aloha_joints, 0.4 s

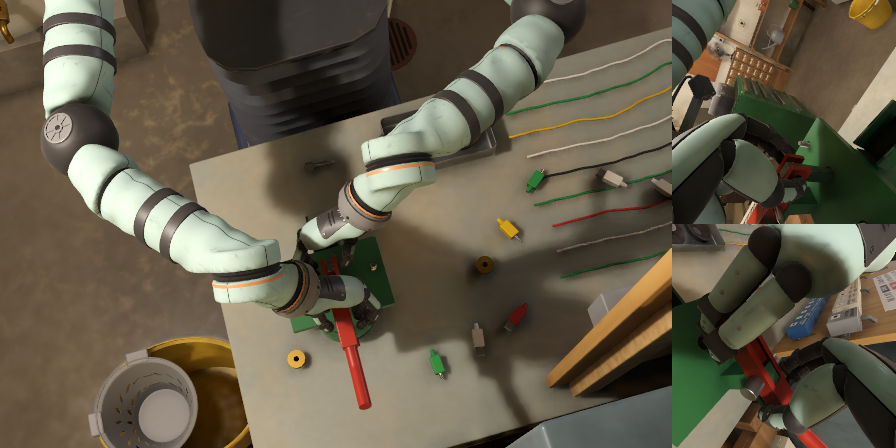R joints 89 35 -58 59 118 -78 -35, 644 -47 254, 31 -8 -95, 1 100 -8, 27, tips 13 18 104, 20 58 105, 5 58 105. L joints 87 34 -59 80 108 -66 -18, 568 -47 260, 31 -7 -95, 1 100 -7, 25, tips 12 -22 104, 20 -59 106, 6 -60 105. Torso joints 246. Base. Camera 879 -21 1303, -33 0 -94, 26 96 -9
[1.520, 0.599, -1.035, 1.402, 1.887, -1.156, -0.306, 0.31, 0.012, -0.022, 0.104, 0.020, -0.059, 0.106, 0.006, -0.060, 0.105, 1.557, 0.607, -1.019, 1.038, 2.063, -1.363, -0.606, 0.33, 0.013, 0.018, 0.104, 0.020, 0.058, 0.105, 0.005, 0.058, 0.105, 0.246, 0.000, 0.000, 0.000]

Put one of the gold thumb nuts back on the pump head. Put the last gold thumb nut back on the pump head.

[1.539, 0.605, -1.031, 1.404, 1.906, -1.173, -0.294, 0.37, 0.012, -0.018, 0.105, 0.020, -0.061, 0.106, 0.006, -0.060, 0.105, 1.587, 0.618, -1.043, 1.038, 2.096, -1.366, -0.600, 0.37, 0.013, 0.018, 0.104, 0.020, 0.061, 0.105, 0.005, 0.060, 0.105, 0.246, 0.000, 0.000, 0.000]
